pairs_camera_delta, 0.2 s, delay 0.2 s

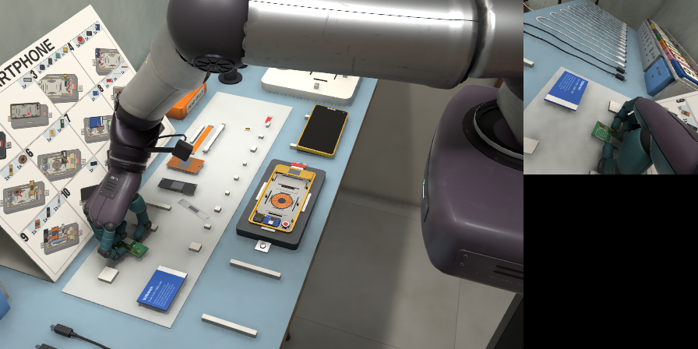R -220 122 871, 9 79 61, -52 56 -65, 13, tips 17 27 107, 17 67 108, 7 43 74, -10 40 66, -21 39 59. Camera 674, 1 -75 -66

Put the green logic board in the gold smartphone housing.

grip=-7 thumb thumb_x=+0 thumb_y=+4 thumb_z=-1 index index_x=+1 index_y=-7 index_z=-1 middle middle_x=+0 middle_y=+0 middle_z=-2 ring ring_x=+0 ring_y=+0 ring_z=-2 little little_x=-1 little_y=+0 little_z=+0
